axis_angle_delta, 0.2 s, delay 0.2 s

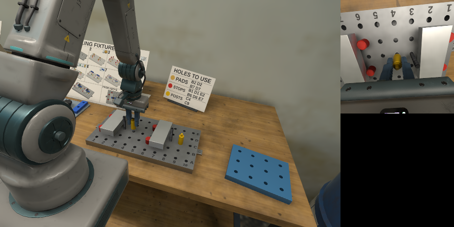R 412 -32 76, 1 0 -100, 1 100 0, 19. Base. Camera -131 -283 552, 80 15 -58, 25 -96 9

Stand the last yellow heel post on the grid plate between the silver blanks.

position: 0.0 -0.1 -1.8; gripper: 0.9
base: 0.0 0.0 0.0
